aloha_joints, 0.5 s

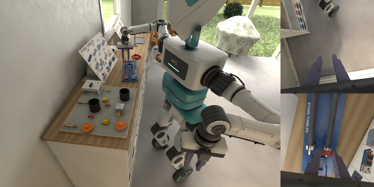R joints 80 121 -85 111 -86 85 -79, 197 -591 78, -1 0 -100, 93 -38 -1, 31. L joints 125 88 -106 115 -81 106 -96, 339 430 177, 0 0 -100, -82 57 0, 32. Torso joints 372. Base. Camera 643 587 750, -35 -68 -64, -90 44 2
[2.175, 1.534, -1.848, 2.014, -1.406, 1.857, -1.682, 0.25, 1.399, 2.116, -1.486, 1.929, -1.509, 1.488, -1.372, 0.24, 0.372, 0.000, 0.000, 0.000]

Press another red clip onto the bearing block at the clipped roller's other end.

[2.175, 1.534, -1.848, 2.014, -1.406, 1.857, -1.682, 0.25, 1.389, 2.110, -1.527, 1.931, -1.523, 1.439, -1.366, 0.16, 0.372, 0.000, 0.000, 0.000]
